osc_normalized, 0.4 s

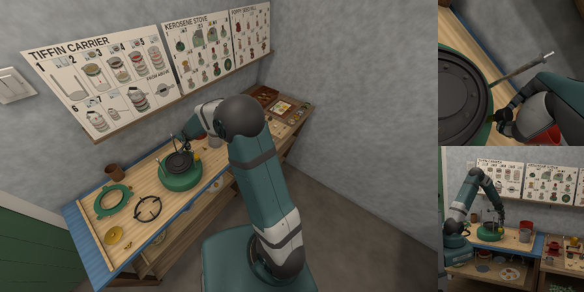R 598 248 135, 11 -15 -98, 78 62 0, 10, tips 15 29 124, 15 63 125, 6 45 63. Base. Camera 17 161 773, 65 -10 -75, -15 -99 0

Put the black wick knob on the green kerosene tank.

[0.000, -0.004, -0.068, 0.000, 0.000, 0.000, 1.00, 0.000, 0.000, 0.000, 0.000, 0.000, 0.000, 0.000, 0.000, 0.000, 0.000, 0.000, 0.000]
